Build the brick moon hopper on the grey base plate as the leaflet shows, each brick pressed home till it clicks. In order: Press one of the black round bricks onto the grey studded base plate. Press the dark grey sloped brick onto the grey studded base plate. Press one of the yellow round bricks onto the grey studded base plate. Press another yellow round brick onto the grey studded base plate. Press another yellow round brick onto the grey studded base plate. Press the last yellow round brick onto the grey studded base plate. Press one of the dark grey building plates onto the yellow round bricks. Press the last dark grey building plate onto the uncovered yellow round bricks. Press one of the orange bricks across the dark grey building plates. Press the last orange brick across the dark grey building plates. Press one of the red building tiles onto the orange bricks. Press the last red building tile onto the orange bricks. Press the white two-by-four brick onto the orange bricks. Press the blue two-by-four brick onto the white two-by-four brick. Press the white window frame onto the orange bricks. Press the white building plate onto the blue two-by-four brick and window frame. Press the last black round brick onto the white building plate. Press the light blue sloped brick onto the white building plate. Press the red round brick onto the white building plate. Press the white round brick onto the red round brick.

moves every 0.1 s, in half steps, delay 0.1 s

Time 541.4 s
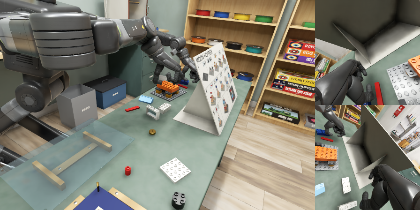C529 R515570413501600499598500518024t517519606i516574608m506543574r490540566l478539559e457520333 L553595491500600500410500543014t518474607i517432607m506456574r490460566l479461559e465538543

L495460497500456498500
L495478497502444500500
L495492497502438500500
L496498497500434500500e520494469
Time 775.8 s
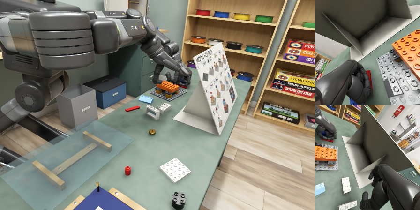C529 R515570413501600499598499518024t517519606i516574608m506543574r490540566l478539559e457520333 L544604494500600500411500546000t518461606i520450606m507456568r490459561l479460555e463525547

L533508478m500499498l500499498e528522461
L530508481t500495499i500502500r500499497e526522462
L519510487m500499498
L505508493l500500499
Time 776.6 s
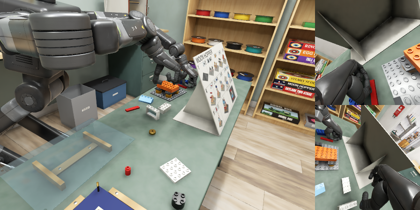C529 R515570413501600499598500518024t517519606i516574608m506543574r490540566l478539559e458520333 L552604490500600500411500547000t517460606i519450607m507455565r490458558l478459552e468527540

L495458497t500507500i499490500m499499504l501502503
L495468497t500512501i498484500m500501505r500502506l501502506
Lt499512500r500500504
Lt500508500i499492500m500500502r500500504
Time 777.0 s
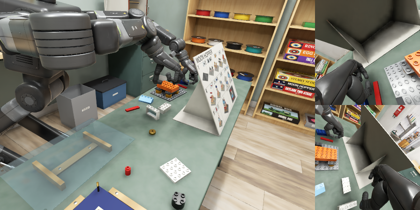C529 R515570413501600499598499518024t517519606i516574608m506543574r490540566l478539559e457520333 L552598490500600500411500547003t517466606i518440607m506455568r490459561l479461555e467524541

L496500497m500500505l500500502
Lt500501500r500500502
L495496497
L495488497r500501501
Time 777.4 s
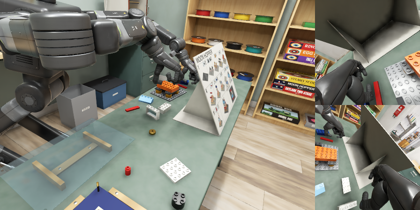C529 R515570413501600499598500518024t517519606i516574608m506543574r490540566l478539559e457520333 L552598490500600500411500547014t517474606i517432608m507456573r490459565l479461559e467524541

L496474497500496500500
L496456497500486500500
L495452497500472500500e502464490
L493462496500456500500
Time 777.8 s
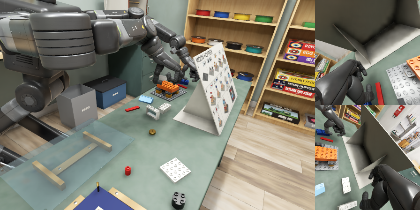C529 R515570413501600499598500518024t517519606i516574608m506543574r490540566l478539559e457520333 L552593490500600500410500543014t517474606i517432608m507456574r490460566l479461560e466521541

L493476495502444500500
L495490497502436500500e514488472
L496498497500434500500e518506471
L495502497500432500500
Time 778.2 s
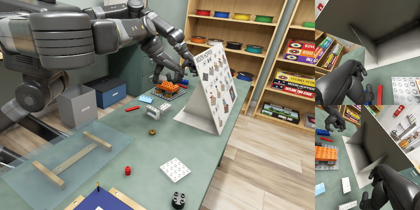C529 R515570413501600499598499518024t517519606i516574608m506543574r490540566l478539559e457520333 L552587490500600500400500509014t517474606i517432608m507456574r490460566l479461560e467512538

L495502497500432500500
L495502497500432500500
L495500497500434500500
L495500497502436500500
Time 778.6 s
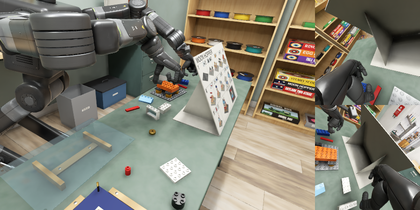C529 R515570413501600499598500518024t517519606i516574608m506543574r490540566l478539559e458520333 L552587490500600500407500462014t517474606i517432608m507456574r490460566l479461560e471512530

L495502497502444500500e523514445
L496504497502458500500
L496508499500474500500
L496516499
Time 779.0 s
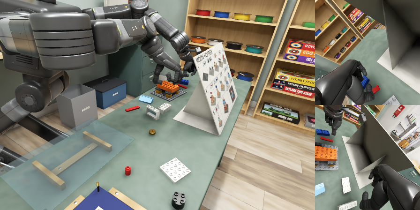C529 R515570413501600499598499518024t517519606i516574608m506543574r490540566l478539559e458520333 L551587490500600500428500430014t517474606i517432608m507456574r490460566l479461560e474513521

L496520499
L496518497
L496512497
hold
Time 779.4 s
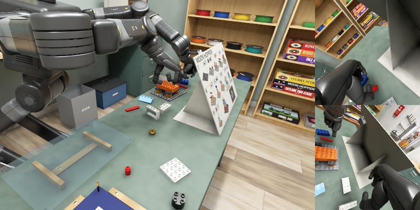C529 R515570413501600499598500518024t517519606i516574608m506543574r490540566l478539559e458520333 L551591490500600500432500427014t517474606i517432608m507456574r490460566l479461560e475515519

hold
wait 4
L496492499t500495500i500505500
L496482499
L496464499500508500500i500505500
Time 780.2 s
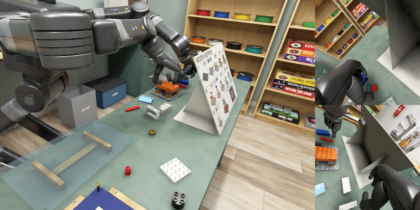C529 R515570413501600499598500518024t517519606i516574608m506543574r490540566l478539559e458520333 L551591490500600500432500427013t517473606i517433608m507456574r490460566l479461560e475515520

L492454498500520500500i500505500e490480520
L489456502500538500500t500499500i500505500e482476537
L487468504500552500500t500498500i500505500
L485484505500560500500t500497500i500505500
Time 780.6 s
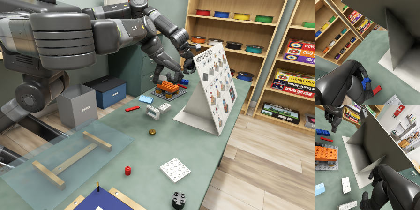C529 R515570413501600499598500518024t517519606i516574608m506543574r490540566l478539559e458520333 L550583490500600500423500437005t517468606i518440608m507456574r490460566l479461560e473509524

L485496505500566500500t500497500i500505500
L483500505500568500500t501497500i501505500e474514558
L485502505500568500500t501497500i501505500e473516554
L483500505498568500500t500497500e474518550
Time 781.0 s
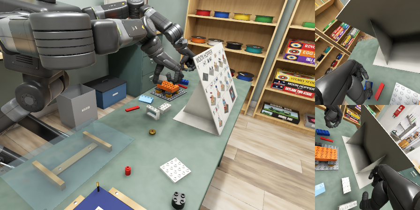C529 R515570413501600499598500518024t517519606i516574608m506543574r490540566l478539559e458520333 L548581492500600500403500476000t517465607i519446608m507456574r490460566l479461560e466509537

L483502505498568500500t500497500
L485500505500564498500t500497500
L485502503500562498500t500496500
L487514502500548500500t500495499
